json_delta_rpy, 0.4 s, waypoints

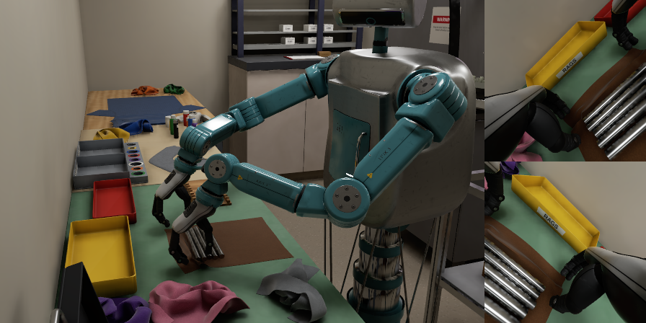R 586 -104 37, -20 1 -98, 98 -1 -20, 43, tips 15 17 124, 21 76 126, 4 76 125. L 572 105 38, -20 0 -98, -98 1 20, 43, tips 15 -18 124, 21 -76 126, 4 -76 125. Base. Camera 749 1102 589, -27 -91 -31, -96 28 0

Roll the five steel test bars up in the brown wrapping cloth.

{"right": {"position": {"x": 0.4, "y": -0.9, "z": -16.2}, "rotation": {"roll": -0.4, "pitch": 0.6, "yaw": 0.0}, "thumb": {"thumb_x": 0.1, "thumb_y": -0.4, "thumb_z": -0.4}, "index": {"index_x": 0.0, "index_y": -0.1, "index_z": 0.0}, "middle": {"middle_x": 0.0, "middle_y": 0.1, "middle_z": 0.0}}, "left": {"position": {"x": 0.9, "y": 1.0, "z": -16.2}, "rotation": {"roll": 0.2, "pitch": 0.7, "yaw": 0.0}, "thumb": {"thumb_x": 0.2, "thumb_y": 0.3, "thumb_z": 0.0}, "index": {"index_x": 0.0, "index_y": 0.2, "index_z": 0.0}, "middle": {"middle_x": -0.7, "middle_y": -0.1, "middle_z": 0.2}}}
